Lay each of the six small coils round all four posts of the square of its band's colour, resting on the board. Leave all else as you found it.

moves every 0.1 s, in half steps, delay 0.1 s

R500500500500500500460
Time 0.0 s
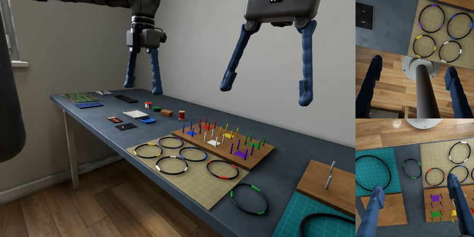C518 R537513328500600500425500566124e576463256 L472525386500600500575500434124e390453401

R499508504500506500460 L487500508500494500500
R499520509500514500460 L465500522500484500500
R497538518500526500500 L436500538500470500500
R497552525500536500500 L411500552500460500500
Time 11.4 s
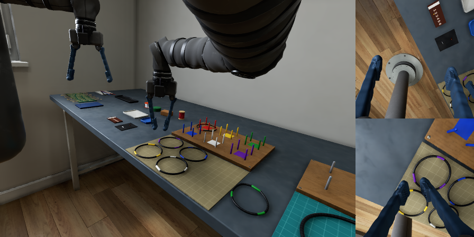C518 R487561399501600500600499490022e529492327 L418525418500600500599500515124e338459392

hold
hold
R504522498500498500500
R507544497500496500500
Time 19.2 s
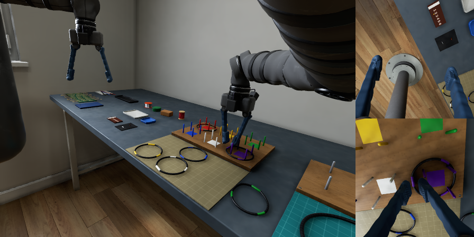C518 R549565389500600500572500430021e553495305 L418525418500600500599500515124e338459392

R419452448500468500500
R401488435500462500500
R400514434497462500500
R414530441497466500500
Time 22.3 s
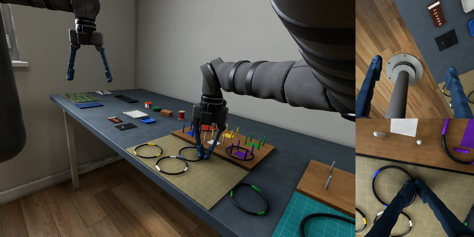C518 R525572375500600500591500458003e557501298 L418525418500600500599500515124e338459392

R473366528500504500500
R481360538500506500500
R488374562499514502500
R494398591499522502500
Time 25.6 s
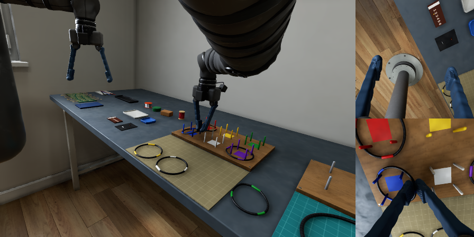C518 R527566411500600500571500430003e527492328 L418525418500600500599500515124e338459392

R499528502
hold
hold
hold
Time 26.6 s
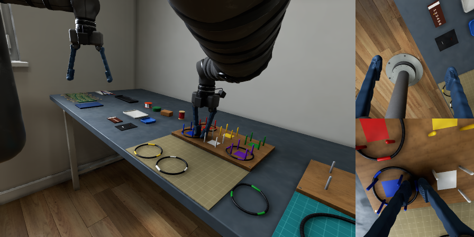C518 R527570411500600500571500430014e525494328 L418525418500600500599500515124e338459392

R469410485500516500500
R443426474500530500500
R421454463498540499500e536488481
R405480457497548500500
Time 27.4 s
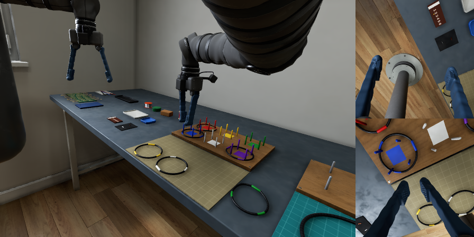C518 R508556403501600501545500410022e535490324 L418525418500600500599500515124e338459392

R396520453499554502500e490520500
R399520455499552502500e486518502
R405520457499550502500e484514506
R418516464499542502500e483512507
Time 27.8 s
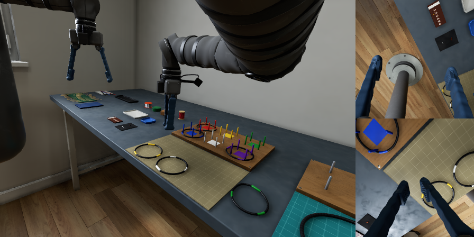C518 R493558396501600501517500402022e534493323 L418525418500600500599500515124e338459392

R435512471499534502500e485512507
R459508481499522502500
R478504489
hold
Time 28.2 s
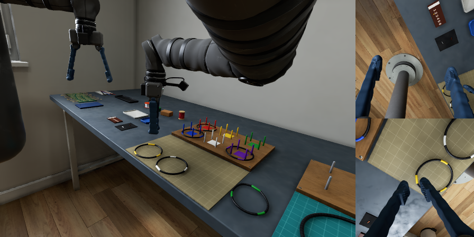C518 R481561391500600500497500400022e532495324 L418525418500600500599500515124e338459392

hold
hold
hold
R500522497500502500500
R499542494
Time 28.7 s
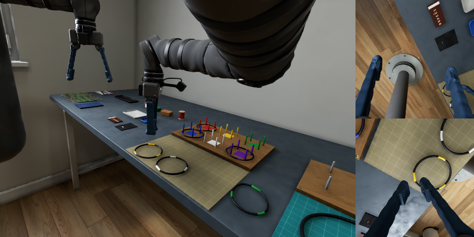C518 R480561391500600500495500400022e531495324 L418525418500600500599500515124e338459392

R500560493
R499564494500502500500e496530492
R501558496e496520495
R500548497e497510498
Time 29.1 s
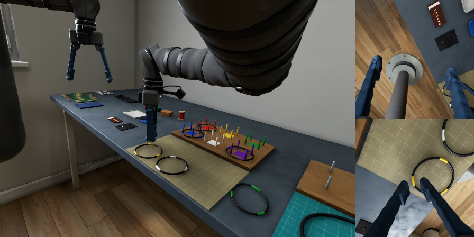C518 R480568390500600500494500400022e531500323 L418525418500600500599500515124e338459392

R500532500
R500520500500500500478
R500512500
R500514500
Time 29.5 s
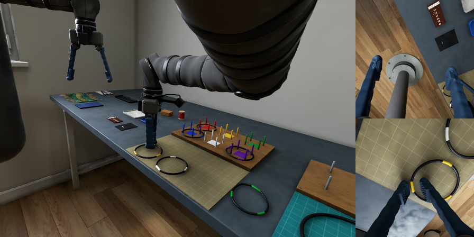C518 R480573390500600500494500400022e530501323 L418525418500600500599500515124e338459392

hold
hold
hold
hold
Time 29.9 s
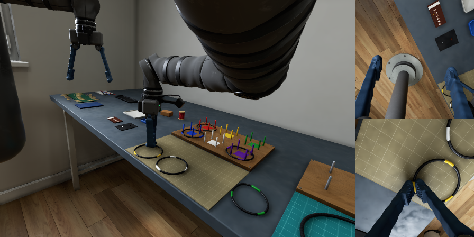C518 R480574390500600500494500400003e530501323 L418525418500600500599500515124e338459392

hold
R499482492
R500450486
R503412475500496500500
R511386471500488500500
R526396481500474500500
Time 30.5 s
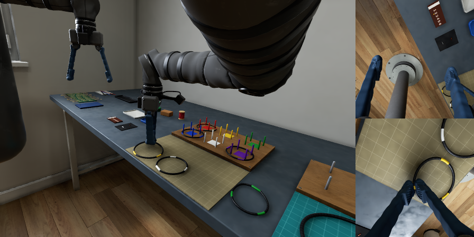C518 R480569388500600500494500400003e532498323 L418525418500600500599500515124e338459392

R540416496497462500500
R552438513497452500500
R558448522498448499500
R560454526500446500500
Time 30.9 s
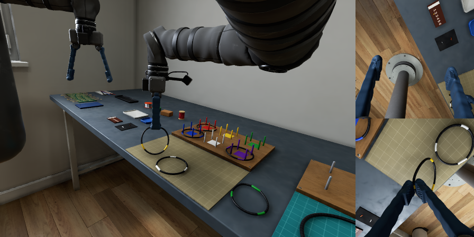C518 R485554386500600500511500401003e538488322 L418525418500600500599500515124e338459392

R561456528500446500500
R559456527500446500500
R561456528500446500500
R562458527501446498500
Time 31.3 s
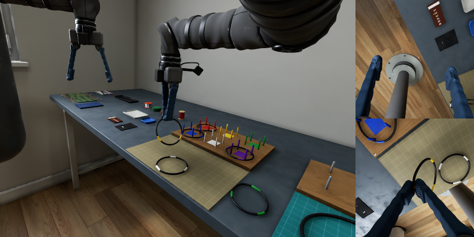C518 R494548390500600500538500408003e541480321 L418525418500600500599500515124e338459392

R560462526501444498500
R560472526501444498500
R559480527502444497500
R559490527502446497500
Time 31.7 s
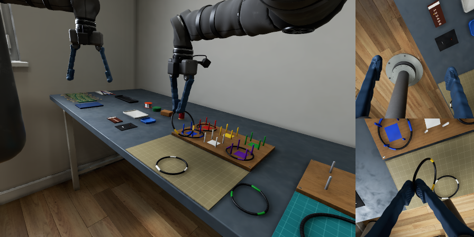C518 R503542394500600500563500423003e542473321 L418525418500600500599500515124e338459392

R559494527503446495500
R560498526503446495500
R561500528503446495500
R560500526503446495500
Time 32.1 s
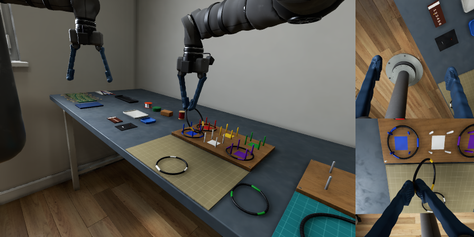C518 R512540399502600502583499444003e543470320 L418525418500600500599500515124e338459392

R561500528503444495500
R559500527503444492500
R560502526503446492500
R559504527503446492500
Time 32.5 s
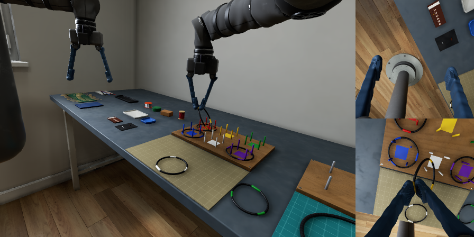C518 R522540403504600504596498470003e543469320 L418525418500600500599500515124e338459392

R560504526501446491500
R559504527501446491500
R559504527501446491500
R561504528503446490500
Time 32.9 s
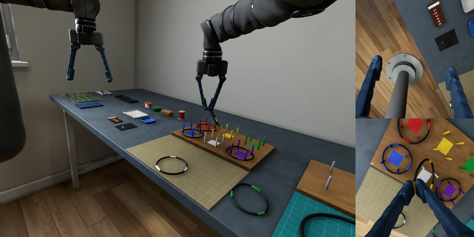C518 R531541407506600506600494499003e542468321 L418525418500600500599500515124e338459392

R562504527503446490500
R560504526503446490500
R559504527501446488500
R559504527500446490500
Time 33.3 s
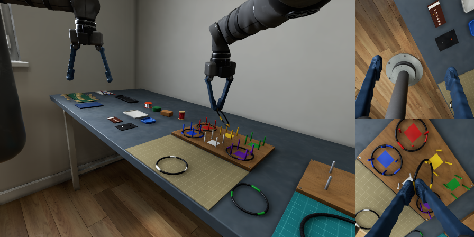C518 R540542411509599509596489527003e540468322 L418525418500600500599500515124e338459392

R559504527498446489500
R559504524498448489500
R554504524499450487500
R547504521500458490500
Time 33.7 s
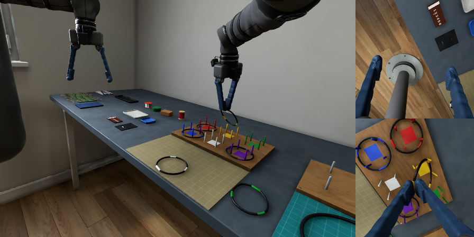C518 R549542415511599511583485553003e537469325 L418525418500600500599500515124e338459392

R537502517501466491500
R524500512
R515500506501488496500
hold
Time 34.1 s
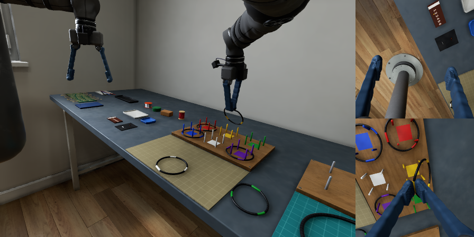C518 R555543418513598514570481568003e534471327 L418525418500600500599500515124e338459392

hold
hold
hold
R499522502
R497544500
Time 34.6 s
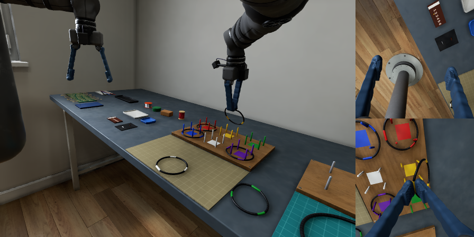C518 R556543418514598514569480570003e534471327 L418525418500600500599500515124e338459392

R492562494499500502500
R486564488
R481558479
R477552474
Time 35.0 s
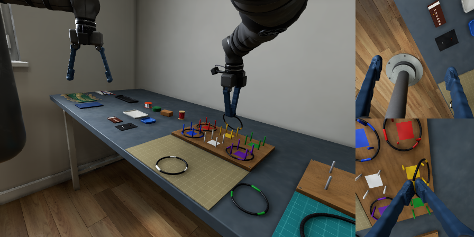C518 R555550418513598514569481570003e533475327 L418525418500600500599500515124e338459392

R474546471
R472540473
R477540477
R483542483
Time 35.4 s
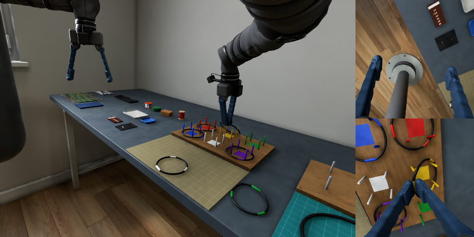C518 R552558414514598514569481570003e539477323 L418525418500600500599500515124e338459392

R490544490
R495546497500500500510
R500546500500500500508
R502544501
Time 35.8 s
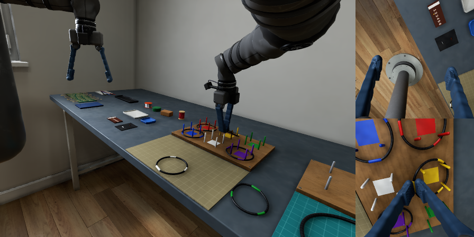C518 R550564412513598513569481570003e540480322 L418525418500600500599500515124e338459392

R502532501
R502518501
hold
hold
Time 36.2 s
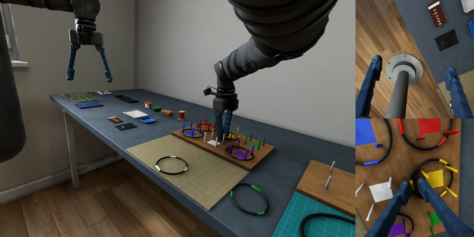C518 R550570412513598513569481570014e539484322 L418525418500600500599500515124e338459392

hold
hold
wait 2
R498472499e512490494
R495444497500500500508
